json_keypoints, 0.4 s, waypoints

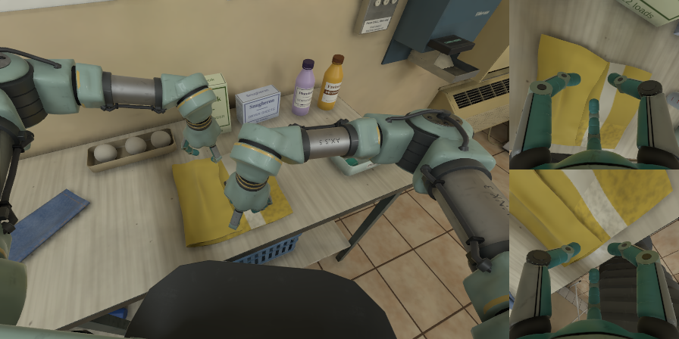R 380 63 962, 10 17 -98, -70 -68 -19, 47, tips 0 -32 147, 27 16 146, -28 16 146. L 570 190 962, 28 9 -96, 94 -24 25, 47, tips 0 32 147, 27 -16 146, -27 -16 146. Base. Head 5 50. Camera 104 8 1451, 64 5 -77, 9 -100 0
{"right": {"points": [368.3, 42.0, 1079.3, 403.8, 85.9, 968.2, 356.4, 39.7, 955.3], "thumb": [0.0, -31.8, 147.0], "index": [27.1, 15.8, 146.1], "middle": [-27.8, 15.9, 146.2]}, "left": {"points": [536.7, 178.8, 1076.5, 601.7, 182.0, 970.2, 538.5, 198.3, 953.4], "thumb": [0.0, 31.9, 146.7], "index": [27.1, -15.7, 146.3], "middle": [-27.5, -16.0, 146.3]}, "base": [0.0, 0.0, 0.000], "head": [0.086, 0.873]}

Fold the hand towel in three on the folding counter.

{"right": {"points": [353.8, 90.0, 1064.4, 403.2, 111.1, 951.8, 338.4, 93.5, 940.7], "thumb": [0.0, -31.8, 147.3], "index": [27.5, 16.2, 146.2], "middle": [-28.1, 16.0, 146.2]}, "left": {"points": [531.1, 216.8, 1063.2, 588.7, 204.4, 953.2, 529.6, 235.5, 939.9], "thumb": [0.0, 31.9, 147.2], "index": [27.9, -16.4, 146.3], "middle": [-27.8, -16.5, 146.3]}, "base": [0.1, -0.1, 0.000]}
